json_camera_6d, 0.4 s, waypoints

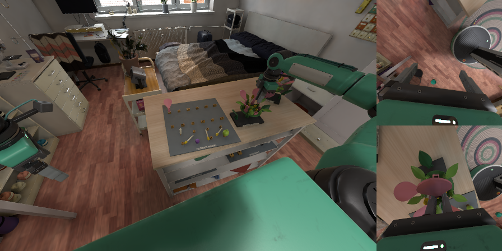R 394 -148 703, -1 65 76, 1 76 -65, 14. L -386 109 355, -1 65 76, 82 44 -37, 110. Base. Camera 1448, 1 -65 -76
{"right": {"position": [0.394, -0.148, 0.703], "rotation": [1.000, 0.003, 0.013, 0.007, 0.758, -0.653], "gripper": 0.014}, "left": {"position": [-0.386, 0.109, 0.355], "rotation": [0.576, -0.616, 0.538, 0.818, 0.443, -0.368], "gripper": 0.110}, "base": [0.000, 0.000, 0.000]}

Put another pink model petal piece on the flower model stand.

{"right": {"position": [0.423, -0.135, 0.725], "rotation": [0.993, 0.092, -0.071, -0.116, 0.755, -0.645], "gripper": 0.010}, "left": {"position": [-0.387, 0.109, 0.355], "rotation": [0.575, -0.616, 0.538, 0.818, 0.442, -0.368], "gripper": 0.110}, "base": [0.000, 0.000, 0.000]}
